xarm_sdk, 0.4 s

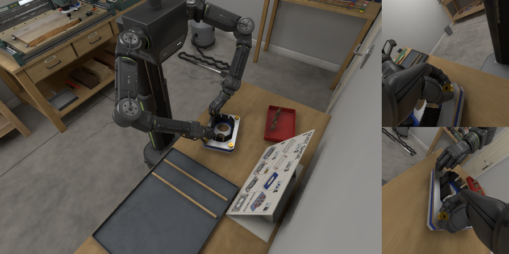R 437 -167 903, 0 -1 -100, 18 98 -1, 16, tips 11 25 104, 20 52 106, 6 55 106, -8 34 48, -18 34 44. L 375 16 901, 1 1 -100, 39 92 1, 16, tips 14 -26 104, 20 -55 105, 5 -56 105, -8 -35 48, -18 -34 44. Base. Camera 831 -752 1873, -40 48 -78, 80 59 -5
right.set_servo_cartesian([436.7, -167.1, 903.0, -179.7, 0.2, 169.9])
right.set_gripper_position(167)
right.move_thumb(11.4, 25.1, 103.7)
right.move_index(20.2, 52.0, 105.7)
right.move_middle(5.6, 55.1, 105.9)
right.move_ring(-8.2, 34.4, 48.5)
right.move_little(-17.9, 33.7, 43.6)
left.set_servo_cartesian([374.6, 16.4, 901.2, 179.4, 0.1, 157.0])
left.set_gripper_position(174)
left.move_thumb(13.7, -26.2, 104.3)
left.move_index(20.2, -55.0, 105.4)
left.move_middle(5.1, -55.6, 105.2)
left.move_ring(-8.2, -34.6, 48.2)
left.move_little(-18.0, -33.8, 43.8)
base.move(0.0, 0.0, 0.0)

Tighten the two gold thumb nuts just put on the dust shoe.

right.set_servo_cartesian([436.4, -165.8, 901.3, -179.5, -0.1, 128.9])
right.set_gripper_position(4)
right.move_thumb(16.1, 39.3, 98.9)
right.move_index(18.2, 41.3, 101.8)
right.move_middle(4.5, 45.7, 102.0)
right.move_ring(-8.2, 34.7, 48.2)
right.move_little(-18.0, 34.9, 42.4)
left.set_servo_cartesian([375.0, 16.8, 900.6, 179.6, -0.1, 114.7])
left.set_gripper_position(15)
left.move_thumb(12.6, -41.0, 99.4)
left.move_index(18.5, -46.7, 102.8)
left.move_middle(5.0, -47.1, 102.5)
left.move_ring(-8.2, -34.9, 47.7)
left.move_little(-17.8, -34.0, 43.6)
